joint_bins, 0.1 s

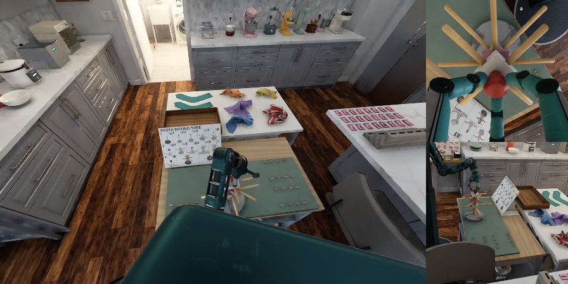R joints 88 20 99 -29 -91 -139, 42 -442 306, 0 1 -100, 74 67 1, 30, tips 0 -24 152, 19 11 152, -21 12 152. Torso joints 842. Base. Head -75 50. Camera 50 -74 1003, 16 -62 -77, -97 -25 0

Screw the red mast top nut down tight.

126 136 114 115 108 163 26 128 128 128 128 128 128 128 128 128 128 128 128 128 128 128
